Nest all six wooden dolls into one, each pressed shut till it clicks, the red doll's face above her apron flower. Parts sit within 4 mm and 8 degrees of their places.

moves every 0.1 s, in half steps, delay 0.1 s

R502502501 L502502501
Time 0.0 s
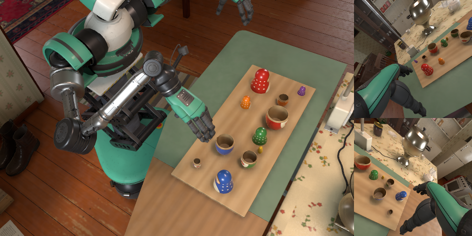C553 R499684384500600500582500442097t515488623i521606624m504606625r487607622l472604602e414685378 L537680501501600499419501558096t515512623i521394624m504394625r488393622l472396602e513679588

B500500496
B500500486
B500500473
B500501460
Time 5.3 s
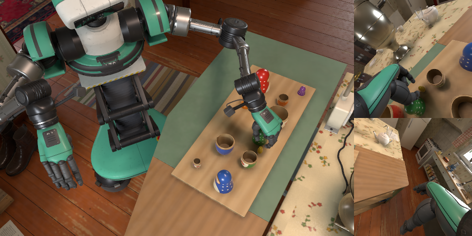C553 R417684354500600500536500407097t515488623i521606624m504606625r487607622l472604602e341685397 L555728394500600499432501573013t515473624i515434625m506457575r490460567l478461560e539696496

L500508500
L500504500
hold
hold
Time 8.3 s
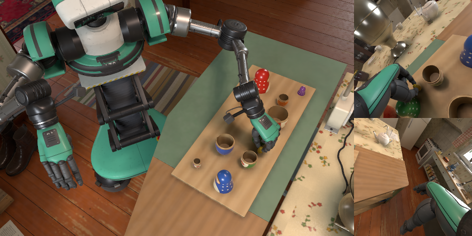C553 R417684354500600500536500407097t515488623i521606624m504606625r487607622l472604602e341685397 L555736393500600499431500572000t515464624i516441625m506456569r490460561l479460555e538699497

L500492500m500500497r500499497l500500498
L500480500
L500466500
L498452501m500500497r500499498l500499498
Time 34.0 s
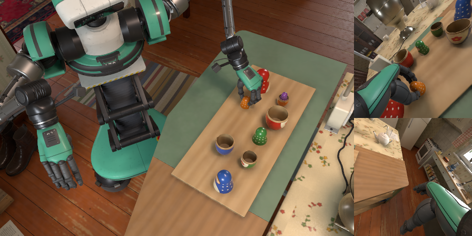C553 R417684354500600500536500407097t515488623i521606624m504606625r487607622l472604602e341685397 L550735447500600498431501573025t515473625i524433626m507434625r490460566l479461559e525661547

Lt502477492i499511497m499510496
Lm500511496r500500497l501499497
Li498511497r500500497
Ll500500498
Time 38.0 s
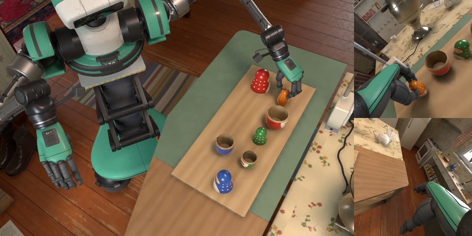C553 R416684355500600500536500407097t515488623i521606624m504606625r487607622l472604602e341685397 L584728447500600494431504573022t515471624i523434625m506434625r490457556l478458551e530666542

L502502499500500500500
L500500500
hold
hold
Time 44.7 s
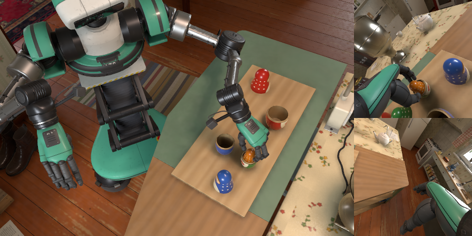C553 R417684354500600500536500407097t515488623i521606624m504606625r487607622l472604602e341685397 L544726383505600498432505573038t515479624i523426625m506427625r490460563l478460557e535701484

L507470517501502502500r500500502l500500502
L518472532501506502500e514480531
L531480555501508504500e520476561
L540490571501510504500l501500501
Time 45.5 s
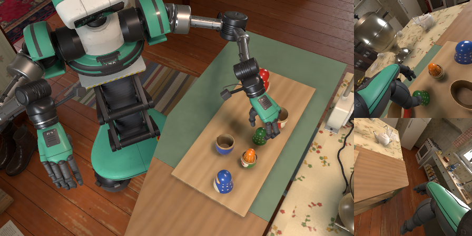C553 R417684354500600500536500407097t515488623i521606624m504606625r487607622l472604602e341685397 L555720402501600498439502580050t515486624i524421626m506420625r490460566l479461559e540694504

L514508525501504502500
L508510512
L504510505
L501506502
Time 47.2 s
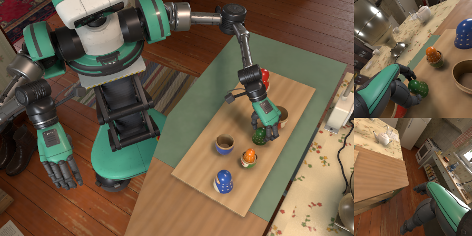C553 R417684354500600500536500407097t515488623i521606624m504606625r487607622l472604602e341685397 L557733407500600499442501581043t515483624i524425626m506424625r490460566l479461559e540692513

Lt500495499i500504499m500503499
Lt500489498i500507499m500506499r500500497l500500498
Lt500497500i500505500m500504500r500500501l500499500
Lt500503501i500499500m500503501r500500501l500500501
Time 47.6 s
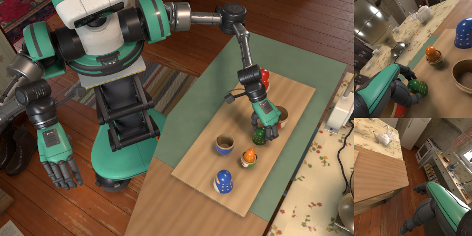C553 R417684354500600500536500407097t515488623i521606624m504606625r487607622l472604602e341685397 L557733407500600499442501581035t515478624i524428625m506427624r490460565l479461559e540692513

Lt500496500i499502500m500501500r500500501l500500501
Lt501484496i499506498m500505498r500500498l500500498
Lt502478495i499510498m500508497r500500497l501500497
Lt501485496i499508498m500507497r500500497l501499497
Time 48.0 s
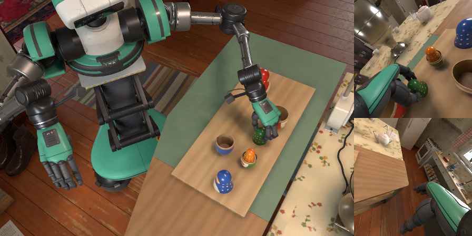C553 R417684354500600500536500407097t515488623i521606624m504606625r487607622l472604602e341685397 L557733407500600499442501581032t515476624i524429625m506429625r490460565l478461558e540692513

Lt501484496i499510498m500509497r500500497l501499497
Lr500500497
Lm500509498r500500497l500500498
Lr500500497l500500498
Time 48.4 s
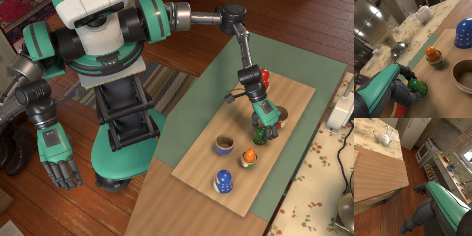C553 R417684354500600500536500407097t515488623i521606624m504606625r487607622l472604602e341685397 L557733407500600499442501581031t515476624i524430625m506429624r490460561l479460555e540692513

L500492500
L500480500500502500500r500499497l500499498
L499464498
L497452497500504500500
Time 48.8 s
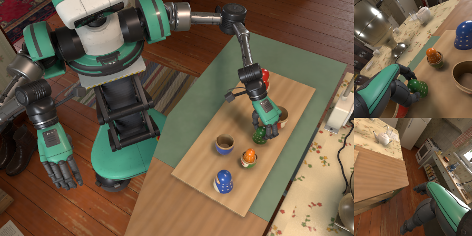C553 R417684354500600500536500407097t515488623i521606624m504606625r487607622l472604602e341685397 L557731407500600499442501582031t515476624i524430625m506429625r491460558l479459552e540692513

L492438488500506500500t502483496r499499499l500499499
L486428475500506500500
L477426459498508501500
L468432443498510501500r500498499e496508426
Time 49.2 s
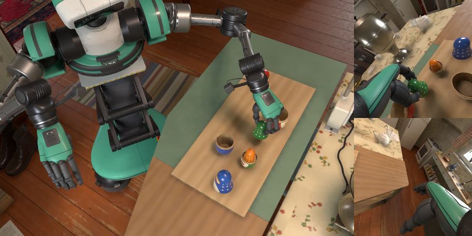C553 R417684355500600500536500407097t515488623i521606624m504606625r487607622l472604602e341685397 L555717403500600498445501584031t515476624i524430625m506430625r490459557l478458551e540692508

L460448429500510500500e492506412
L453468420500508500500
L458498429500506500500
L473528452498506501500
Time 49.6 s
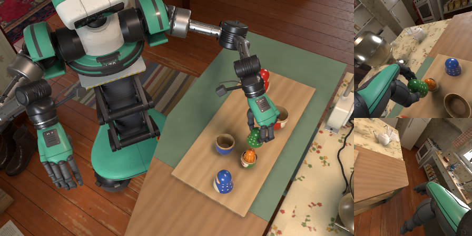C553 R417684354500600500536500407097t515488623i521606624m504606625r487607622l472604602e341685397 L546708388499600498451501587031t515476624i524430625m506430625r490457556l478458551e538694491

L487546477t502481495i498511498m500509497
L494546493t502478494i498512497m500511496
L500534500
L501524502
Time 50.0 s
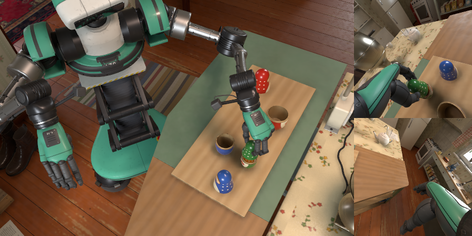C553 R417684355500600500536500407097t515488623i521606624m504606625r487607622l472604602e341685397 L543717383499600498453502588031t515476624i524430625m506430625r490457556l478458551e536697486

L498514501
L498508501
hold
L500500500
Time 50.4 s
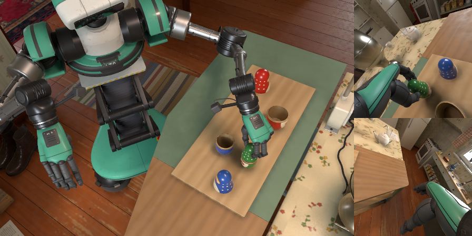C553 R417684354500600500536500407097t515488623i521606624m504606625r487607622l472604602e341685397 L543720383499600497453502588031t515476624i524431625m506430625r490457556l478458551e536699487

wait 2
L500500500
L500504500
L502508499
L500510500
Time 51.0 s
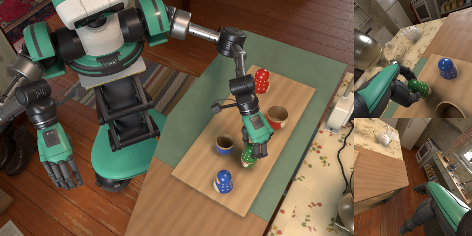C553 R417684354500600500536500407097t515488623i521606624m504606625r487607622l472604602e341685397 L543721383499600497453502588031t515476624i524431625m506430625r490457556l478458551e536699487

L500510500
L501510502
L501510502
L499512502
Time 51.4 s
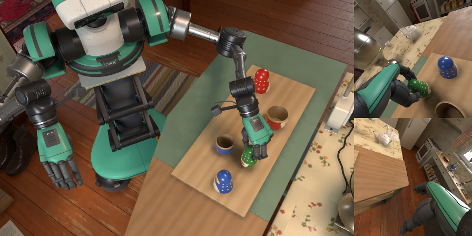C553 R417684354500600500536500407097t515488623i521606624m504606625r487607622l472604602e341685397 L544723383499600497453502588031t515476624i524431625m506430625r490457556l478458551e536700487

L500516500t503476493i498512497
L500520500
L500522500
L502500499500500500500m499510497
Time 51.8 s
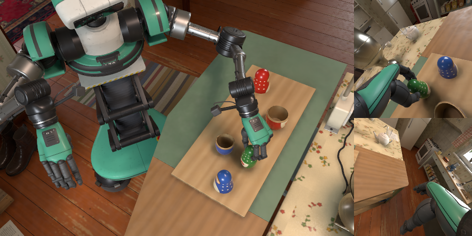C553 R416684355500600500536500407097t515488623i521606624m504606625r487607622l472604602e341685397 L544723383499600496453503588030t515476624i523431625m506430624r490457556l478458551e536700488

L502500499
hold
hold
hold
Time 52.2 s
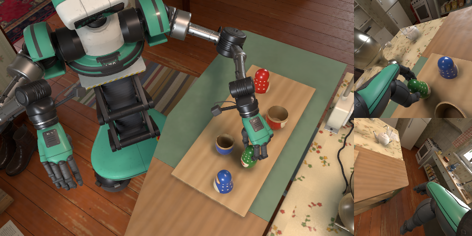C553 R417684354500600500536500407097t515488623i521606624m504606625r487607622l472604602e341685397 L544723383499600496453503588030t515476624i523431625m505430624r490457556l478458551e536700488

hold
L500492500502500499500
L499478502
L497458503
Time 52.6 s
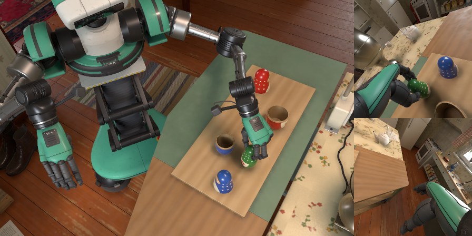C553 R417684354500600500536500407097t515488623i521606624m504606625r487607622l472604602e341685397 L544722383499600497453502588031t515476624i523431625m505430625r490457556l478458551e536700488

L492446507
L481436514
L471432521
L456436534498500501500
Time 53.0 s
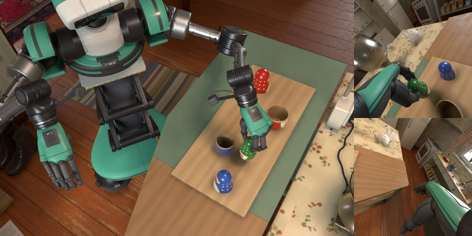C553 R417684354500600500536500407097t515488623i521606624m504606625r487607622l472604602e341685397 L541711385500600497453502588031t515476624i523431625m505430625r490457556l478458551e537697486

L442450545
L441472547
L448490543500500500500t501476493i499513496
L460508533
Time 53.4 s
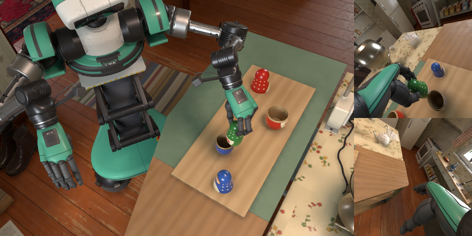C553 R417684354500600500536500407097t515488623i521606624m504606625r487607622l472604602e341685397 L530702394500600496453504588031t515476624i523431625m505430625r490457556l478458551e538694490

L471518521e504496522
L485520513
L493514506
L499510502
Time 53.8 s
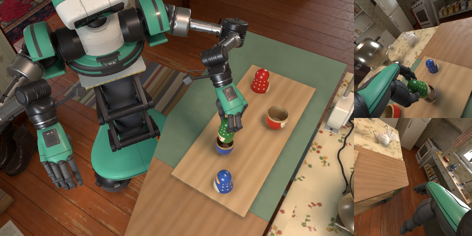C553 R417684354500600500536500407097t515488623i521606624m504606625r487607622l472604602e341685397 L524705398500600496453504588030t514476624i524431625m505430625r490457556l478458551e539694495

L500506500
hold
hold
hold
L499508498502500499500
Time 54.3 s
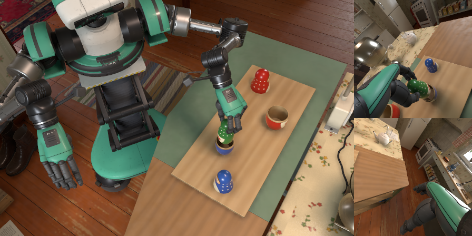C553 R417684354500600500536500407097t515488623i521606624m504606625r487607622l472604602e341685397 L524707398500600496453504588030t514476624i524431625m505430625r490457556l478458551e539694495

L498522499504500499500
L498536501t504476493
L500544500
L500546500
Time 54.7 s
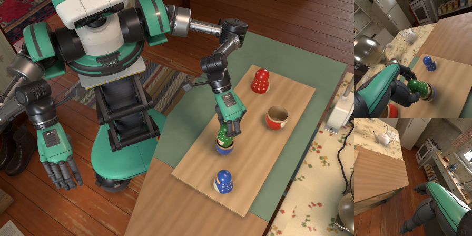C553 R417684354500600500536500407097t515488623i521606624m504606625r487607622l472604602e341685397 L524712398500600498453502588030t514476624i524431625m505430625r490457556l478458551e539696496

L498542501
L501532502
L501520502
L500512500
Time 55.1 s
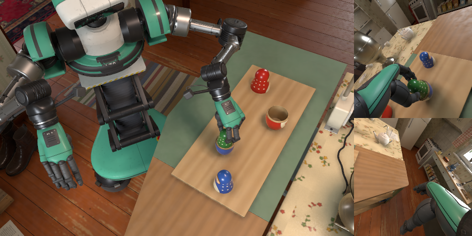C553 R417684354500600500536500407097t515488623i521606624m504606625r487607622l472604602e341685397 L524721398500600498453502588030t515476624i524431625m505430625r490457556l478458551e539698498

L500506500
Lm501509498
hold
L498500501
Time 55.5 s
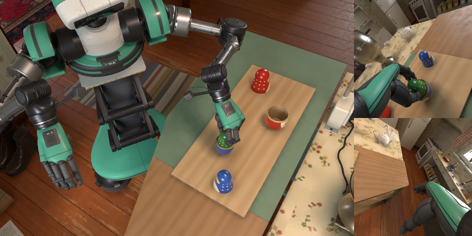C553 R417684354500600500536500407097t515488623i521606624m504606625r487607622l472604602e341685397 L524722398500600498453502588030t515476624i524431625m506430625r490457556l478458551e539698499

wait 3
Lt502487497i499507498m500506498
Lt500499500i500501500m500501500
Lt500501500i500499500m500499500
Lt500501500i500498500m500498500
Lt500501500i500498500m500498500
Lt500502500i500498500m500497500
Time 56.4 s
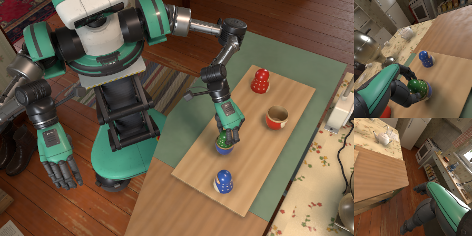C553 R417684354500600500536500407097t515488623i521606624m504606625r487607622l472604602e341685397 L524722398500600498453502588034t515478624i525429625m506428625r490457556l478458551e539698499

Lt500505500i500496500m500496500r500501502l500501501
Lt500504500r500502506l501502505
Li499497500r500501505l500501504
Lr500501503l501502504
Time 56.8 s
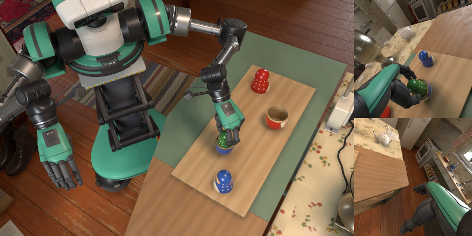C553 R417684354500600500536500407097t515488623i521606624m504606625r487607622l472604602e341685397 L524722398500600498453502588043t515482624i525425625m506424625r490459560l479460554e539698499

L501494502t500504500i499495500m500496500r500500502l501502503
L501482502t500508500i500492500m500492500r500500502
L501468496r500500502l500500503
L498456486r500500502l500500501
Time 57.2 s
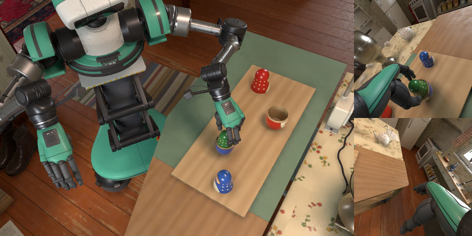C553 R417684354500600500536500407097t515488623i521606624m504606625r487607622l472604602e341685397 L524720398500600498453502588054t514487624i524419625m506418625r490459563l479462558e539698499

L496456468r500500502l500500501
L494468439r500500502l500500501
L491484415
L489496403502500499500r500501501
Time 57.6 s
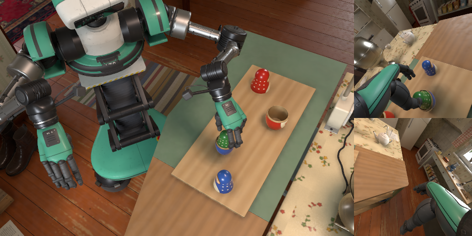C553 R417684355500600500536500407097t515488623i521606624m504606625r487607622l472604602e341685397 L523712388500600498453502588059t514490624i524416625m506416625r490459565l479462559e537698488

L490508405e466496414
L492514417500500500500
L494520437
L495524456
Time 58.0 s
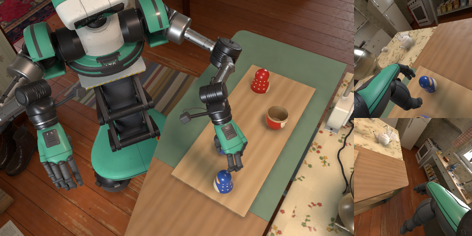C553 R417684354500600500536500407097t515488623i521606624m504606625r487607622l472604602e341685397 L521714370499600500453500588059t514491624i524416625m506416625r490460566l479461560e530698470

L498524471
L500520485
L500516494
L499510498
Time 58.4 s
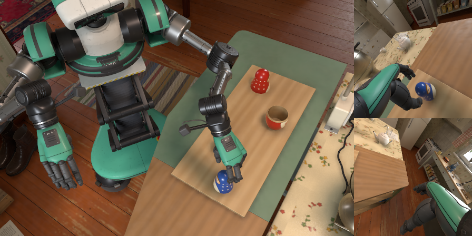C553 R417684354500600500536500407097t515488623i521606624m504606625r487607622l472604602e341685397 L521719364499600499453500588059t514491624i524416625m506416625r490460566l479461560e526699465

L500504500
hold
L501500502
hold
hold
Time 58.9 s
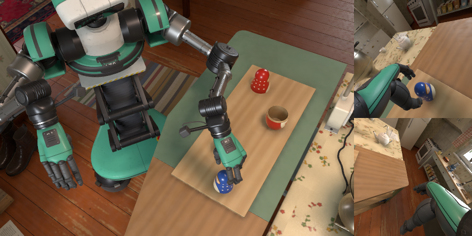C553 R417684354500600500536500407097t515488623i521606624m504606625r487607622l472604602e341685397 L521720364499600499453501588059t514491624i524416625m506416625r490460566l479461560e526700465

hold
L500506500
L500516500
L500526500
L500532500
